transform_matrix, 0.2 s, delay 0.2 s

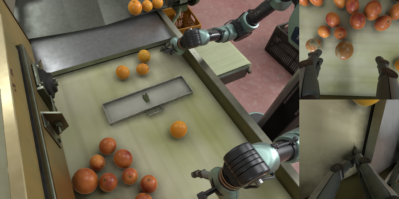R 449 -489 8, 16 -62 -77, 18 -74 64, 0, tips 0 18 141, 12 20 157, -12 21 158. L 701 237 156, 16 0 -99, 0 -100 0, 126, tips 0 75 145, 12 -74 147, -12 -74 147. Camera 923 312 874, -24 -52 -82, -91 42 0
right matrix: 0.970 0.184 0.157 0.449 0.242 -0.743 -0.625 -0.489 0.001 0.644 -0.765 0.008; gripper: 0.000; thumb: 0.000 0.018 0.141; index: 0.012 0.020 0.157; middle: -0.012 0.021 0.158
left matrix: 0.987 0.000 0.159 0.701 0.000 -1.000 0.000 0.237 0.159 0.000 -0.987 0.156; gripper: 0.126; thumb: 0.000 0.075 0.145; index: 0.012 -0.074 0.147; middle: -0.012 -0.074 0.147

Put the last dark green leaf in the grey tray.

right matrix: 0.970 0.187 0.154 0.461 0.242 -0.745 -0.622 -0.455 -0.001 0.641 -0.768 0.006; thumb: 0.000 0.035 0.125; index: 0.012 0.013 0.157; middle: -0.012 0.018 0.158
left matrix: 0.987 0.000 0.158 0.702 0.000 -1.000 0.000 0.237 0.158 0.000 -0.987 0.156
